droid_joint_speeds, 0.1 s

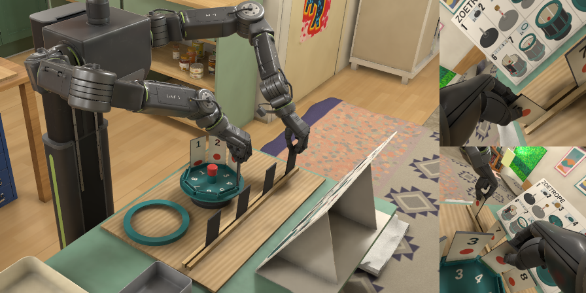R joints 107 22 -117 104 61 -41 71, 537 30 156, 3 10 -99, 86 51 8, 0, tips 13 34 105, 20 46 105, 6 45 105, -8 36 47, -18 35 43. L joints 102 49 -122 98 58 -45 67, 596 246 96, 0 0 -100, -100 0 0, 0, tips 13 -32 104, 21 -44 106, 6 -44 105, -8 -35 47, -18 -35 43. Torso joints 758. Base. Camera 1185 -995 943, -48 70 -53, 81 59 4

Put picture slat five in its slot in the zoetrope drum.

[0.09, -0.16, -0.12, -0.02, -0.03, -0.07, 0.09, 1.00, 0.000, 0.000, 0.000, 0.000, 0.000, 0.000, 0.000, 0.000, 0.000, 0.000, 0.000, 0.000, 0.000, 0.000, 0.000, 0.00, 0.00, 0.00, 0.00, 0.00, 0.00, 0.00, 1.00, 0.000, 0.000, 0.000, 0.000, 0.000, 0.000, 0.000, 0.000, 0.000, 0.000, 0.000, 0.000, 0.000, 0.000, 0.000, -0.002, 0.000, 0.000, 0.00]
